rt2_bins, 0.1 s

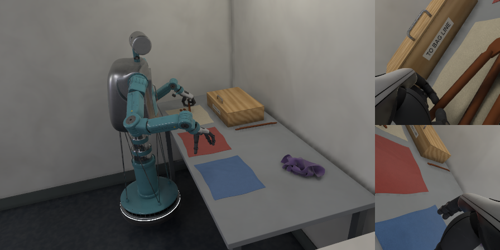R 373 -582 153, 5 -7 -100, 81 59 0, 96, tips 15 -12 123, 21 106 124, 4 106 125. L 391 225 46, 1 12 -99, -100 9 0, 4, tips 18 -32 106, 19 -59 107, 7 -44 64. Base. Camera 193 -1937 963, 7 89 -44, 99 -12 -8

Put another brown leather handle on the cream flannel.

0 128 128 128 128 128 128 0 128 128 128 128 128 128 128 128 128 123 117 126 126 129 139 253 128 128 128 128 128 128 128 128 128 128 128 128
